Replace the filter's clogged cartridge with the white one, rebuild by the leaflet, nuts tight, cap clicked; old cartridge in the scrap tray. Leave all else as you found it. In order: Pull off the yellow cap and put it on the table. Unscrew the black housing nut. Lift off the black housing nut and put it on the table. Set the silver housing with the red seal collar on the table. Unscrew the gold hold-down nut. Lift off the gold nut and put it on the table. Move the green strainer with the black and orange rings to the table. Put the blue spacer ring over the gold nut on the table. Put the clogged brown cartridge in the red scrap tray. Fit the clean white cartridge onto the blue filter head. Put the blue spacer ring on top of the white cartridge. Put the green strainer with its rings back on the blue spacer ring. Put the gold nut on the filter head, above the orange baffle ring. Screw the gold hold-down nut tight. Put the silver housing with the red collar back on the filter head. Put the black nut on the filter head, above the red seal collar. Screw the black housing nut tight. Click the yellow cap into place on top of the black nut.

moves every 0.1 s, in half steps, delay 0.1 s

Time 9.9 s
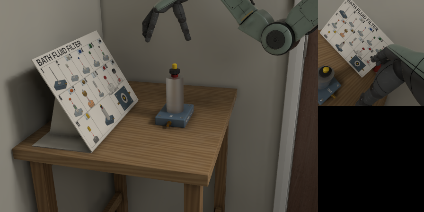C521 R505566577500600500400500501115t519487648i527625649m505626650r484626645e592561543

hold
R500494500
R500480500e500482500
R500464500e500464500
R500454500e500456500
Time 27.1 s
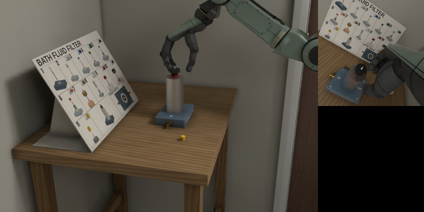C521 R516587555497599490405500530042t519526648i527587650m506587649r484587646e616569521

R469500392
R469502394i501490499m500498500
R455502439m500491499
R442500497i500499500m500498500r501493499
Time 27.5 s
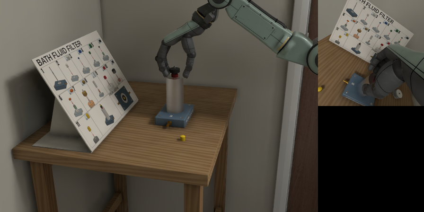C521 R510586536497600491405500531042t519526649i527587650m505588650r483594646e615570514

R470498553i500501500
R511502587
R534500598r499500500
R537498589
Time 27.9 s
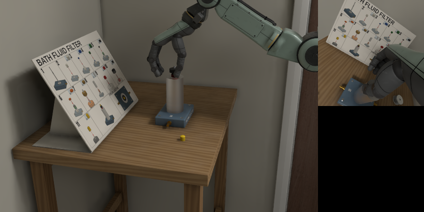C521 R505587545498600491405501530041t520526649i527586650m505586650r484587646e610567519

R522498558t493505499
Rr500501500
R496502501t500501500
Rt501500500
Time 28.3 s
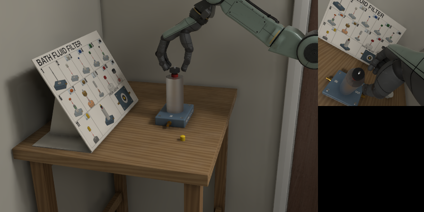C521 R510587557497599490405500530042t519526648i527587650m505586650r483587646e612567523

hold
hold
hold
R500500500
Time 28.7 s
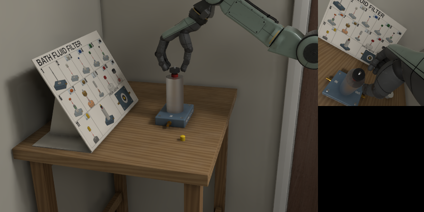C521 R510586557497600491405500530042t520526648i527587650m505586650r483588646e611567523

hold
hold
R531498491
R552498478
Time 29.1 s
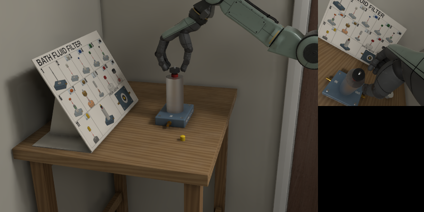C521 R510586557497600491405500530042t520526648i527587650m505586650r483588646e611567523

R523500445
R483500415
R467502393
R469504394i502488499
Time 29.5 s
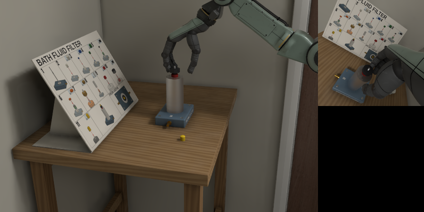C521 R514586547496600491405499531048t520526648i526596650m505589650r483588646e617570518

R455502439i500497500m501491498
R444500498m500498499r502492499
R470498555m500500501r501498500
R510500590i500501500m500501500
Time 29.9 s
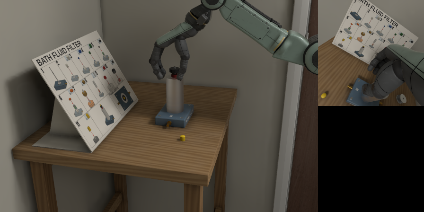C521 R505586535497600491405500530041t520526648i527586650m505586649r484588646e610568515

R532500599
R543498587
R552498547t494506499
R552500499t498503500
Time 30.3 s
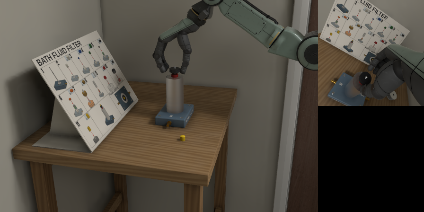C521 R510586554497599490405500530044t521523649i527587650m505587649r484587646e612567522

R520502448t499501500
R482500413
R469502392
R470504396i501489499m500497500
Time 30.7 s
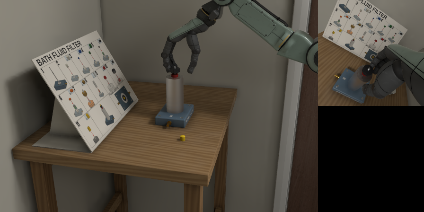C521 R514586547496600491405499531048t519526649i526596650m505589650r484587646e617570518

R456502441i500497500m500492499
R443500501t500499500m500498500r500493499
R470498555i500501500r500499499
R511502587
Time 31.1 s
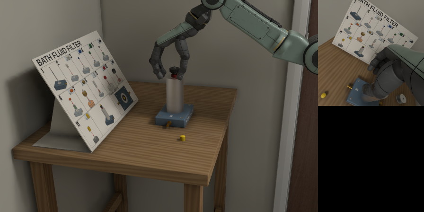C521 R505586535497600491405500530041t519526648i527586650m505586650r484587646e610568515

R534500596r500501500
R543498587
R550498546t498506499
R551502495t500502500
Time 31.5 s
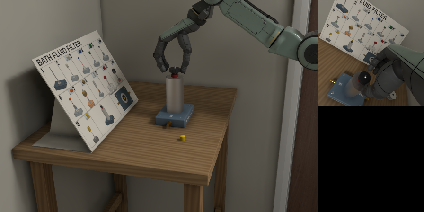C521 R510586554497599490405500530044t519523649i527587650m505586650r484587645e612567522

R520502447
R484500412
R469502394
R471502398i500489499
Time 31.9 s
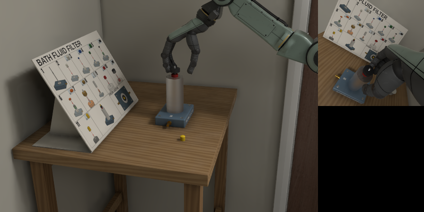C521 R514586547496600491405499531048t519525649i527595650m504590650r484588645e617570518

R457502443i500497500m501492499
R444502496i500500501m500498500r500493499
R466500537i500501500r500498500
R507500557m500501500
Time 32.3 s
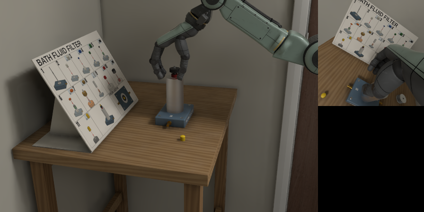C521 R505586535497600491405500530041t519525649i527586650m505586650r484588645e610568515

R534498560r500501500
R541496551503500501500
R527490529512500498500
R506486506517500494500t500502500m500498500r500498500
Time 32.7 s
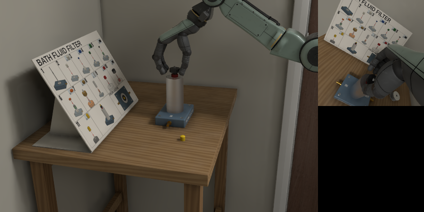C521 R509586547497600491405500530042t519525649i527586650m505587650r484587645e613568519

R497494497513500494500t500505500i500496500m500495500r500495500
Rt500508500i500492500m500491500r500492500
R500502500502500499500t500510500i500490500m500490500r500490500
Rt500504500i500496500m500495500r500495500
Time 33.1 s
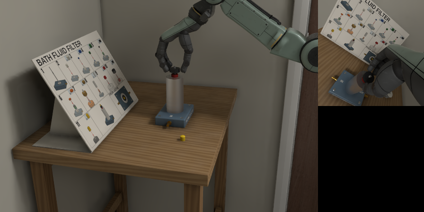C521 R510585548500600500405500530033t520530649i527582650m505582650r484583645e612568518

Rt500501500i500499500m500500499r500495500
Rt500506498i500496499m500500499
Rt501512497i500493498m500498499
Rt501515496i500491498m500497499
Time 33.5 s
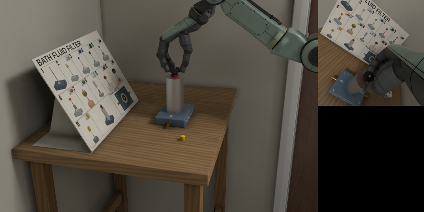C521 R510585549500600500405500530028t519532649i527581650m505577649r484575645e612568518

R500500500500496500500m500497499
R500500500500476500500t501515496i499490497m500496499r500499500
R498500501500454500500t502512497
R498500501500436500500t502510498i499491498m500497500r500499500
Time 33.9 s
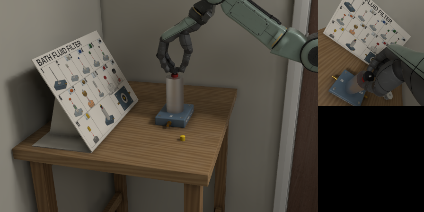C521 R511585548500600500402500522025t519534648i528581650m505577649r484574645e612568519

R500498500498428501500t502512497i500491498m500497499
R501496502498440501500t502514497i500490498
R500492500500460500500
R500476500500480500500i499489497
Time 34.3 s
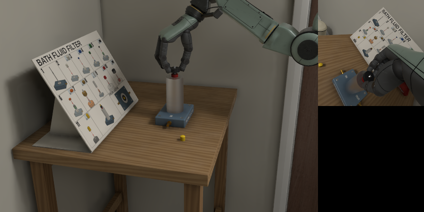C521 R510585549500600500403500474025t520534648i528580650m505576649r484573645e607565526

R500460500t501514496
R500454500t501512497i499490497
R499460503t501509498i500492498m501498500
R495478515
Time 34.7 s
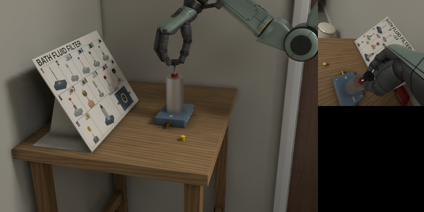C521 R510577549500600501406500466025t519534649i527580650m505576649r484573645e603562528

R492502530
R488526544m500498499
R484544557500502500500t501511498i499491498
R484560563500504500500t501512497m500497499
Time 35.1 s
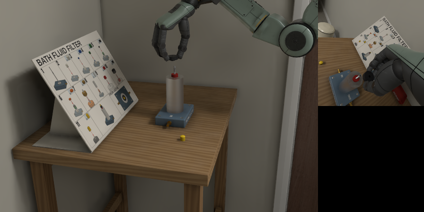C521 R508577555500600500406500466025t520534649i528580650m505576650r484573645e601560532

R483570565t502514496i499490497
R484574563501502502500i500489497
R484576558501502502500m500496498
R485580554
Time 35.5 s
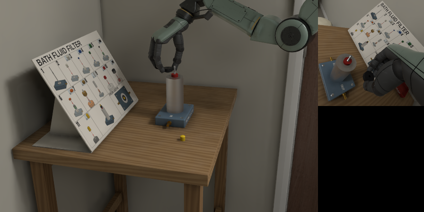C521 R505592569501600499405500467025t520534648i527580650m505576650r484573645e600557537

R485584550503504501500
R488586544
R492584537
R493572523
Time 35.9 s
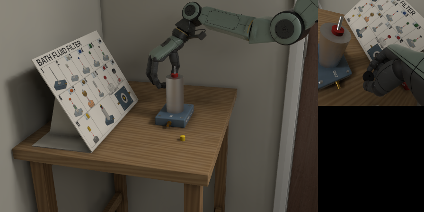C521 R501610580501600499405501469025t520534648i528580650m505575649r484573645e597553543

R498558511t501510497i499492498m500498499
R499538504t500504500i500497500m500499500
R501524502t500499500i500501500m500501500
R500510500r500501500
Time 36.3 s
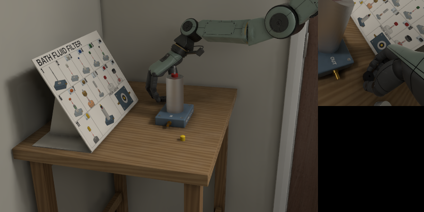C521 R501623583501600499405500469026t520533648i528581650m505576649r484573645e594549546

R500504500i500501500m500501500r500502500
Rt500499500i500501500m500501500r500502500
Rt500497500i500503500m500503500r500504500
Rt500493500i500507500m500509500r500509500
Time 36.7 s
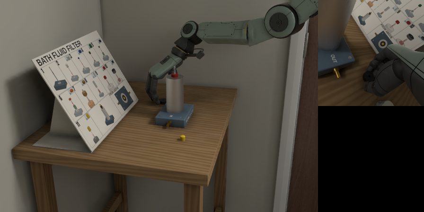C521 R501625584500600500405500469029t520532649i528582650m505577649r484575645e594549546

Rm500509500r500512500
Ri499503499
Ri499499499m500503500r500505500
R500502500i500499500
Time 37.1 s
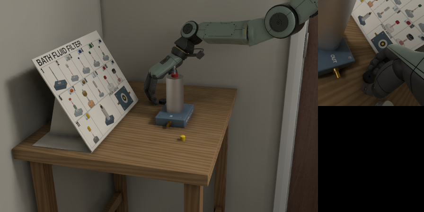C521 R501625584500600500405500469043t520525649i528589650m505586649r484587645e594549546

hold
R498500501
hold
hold
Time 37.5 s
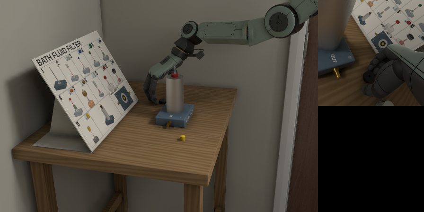C521 R500625584500600500405500469043t520525648i528588650m505588649r484588645e594549547

hold
R501478497t500496500i499504500m500504500r500504500
R501454496500502500500t500493500i499509500m500507500r500507500
R504440486497508499500t500490500i500510500m500510500r500510500
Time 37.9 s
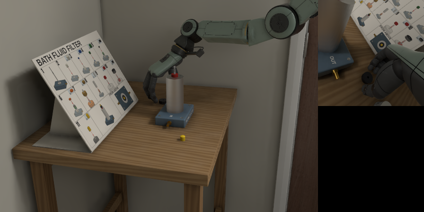C521 R500622584500600500405500470048t520523649i527590650m505590649r484590645e595550546

R509434476497512499500t500489500i500510500m500510500r500510500
R510432467496516499500r500507500
R511432458493520498500i500503500
R513432451493524498500
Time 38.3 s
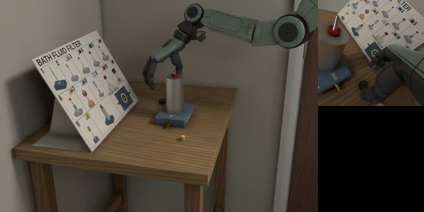C521 R502607578500600498402499480070t519511649i527601650m505601649r484602645e600556541

R514432444493528498500
R516430437490530497500
R519434432490534497500
R520440430491534499500
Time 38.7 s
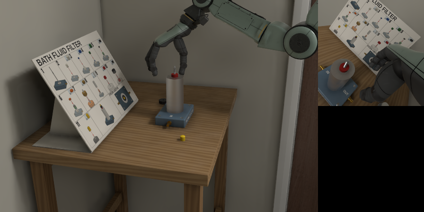C521 R505591565499600492400499502071t519511649i527601650m505601649r484602645e605562532

R519454432491532499500
R516470442491528499500
R510494456494522500500
R507516472496514499500
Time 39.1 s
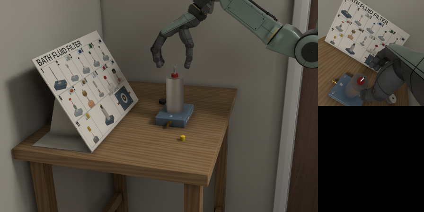C521 R509582551496599487403500526071t519511649i527601650m505601649r484602645e610566523

R504538486
R501552496498502501500
R499546498
R502532499t500502500m501499500r500499500
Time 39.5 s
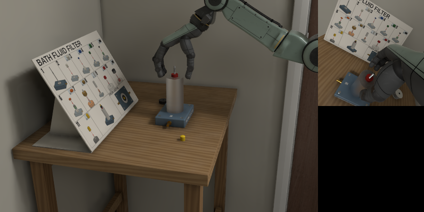C521 R510591548496599486405500531071t519511649i527601650m505601649r484602645e614569520

R500516500t500506500i500496500m501496500r500495500
R500506500t500509500i500493500m500492500r500492500
R500502500t500511500i500490500m500490500r500490500
R500502500t500510500i500489500m500489500r500490500
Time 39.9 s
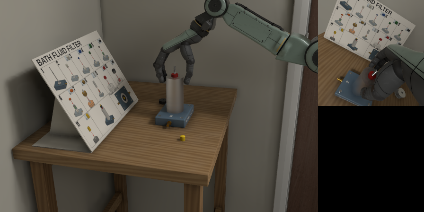C521 R510594548495599486405500531059t520518649i527596650m505595649r484596645e616569519

R500502500t500499500i500500499m500501500r500496500
Rt500507499i500499499m500502500
Rt501516497i500494499m500499499
Rt501521496i500490499m500496499
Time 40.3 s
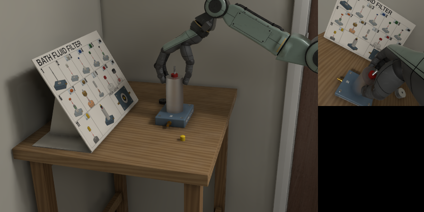C521 R510595548495599486405500531052t520521648i527592649m505593650r484590645e616569519

Ri500490499
Rt502522496i500486498m500492499r500497500
R498494501r500496500
R498482501
